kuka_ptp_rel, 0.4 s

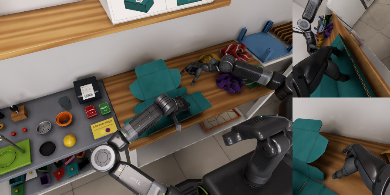R joints 115 49 -97 87 105 -39 42, 656 -140 44, -4 63 -77, 100 9 2, 58, tips 15 -3 125, 15 95 126, 7 44 74, -10 40 65, -21 39 60. L joints 109 39 -80 114 94 -59 -18, 483 22 26, 27 -3 -96, -2 100 -3, 79, tips 15 0 125, 23 -94 126, 6 -94 125, -10 -40 66, -21 -39 59. Torso joints 131. Base. Camera 95 376 833, 54 -25 -81, -40 -92 1

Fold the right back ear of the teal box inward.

R: PTP_REL {A1 -3.01, A2 2.09, A3 2.37, A4 2.41, A5 3.05, A6 0.23, A7 -6.81}
R: GRIP(54.2)
R: SET_thumb({thumb_x 0.0, thumb_y -4.0, thumb_z -1.8})
R: SET_index({index_x 0.0, index_y 3.2, index_z -2.0})
R: SET_middle({middle_x 0.1, middle_y -0.1, middle_z 2.1})
R: SET_ring({ring_x 0.0, ring_y -0.1, ring_z 1.4})
R: SET_little({little_x -0.1, little_y 0.0, little_z 1.0})
L: PTP_REL {A1 -1.21, A2 5.00, A3 1.52, A4 -0.50, A5 4.47, A6 -1.91, A7 -5.68}
L: GRIP(61.4)
L: SET_thumb({thumb_x 0.2, thumb_y -6.8, thumb_z 0.0})
L: SET_index({index_x -0.1, index_y 3.7, index_z 0.0})
L: SET_middle({middle_x -0.1, middle_y 3.5, middle_z -0.5})
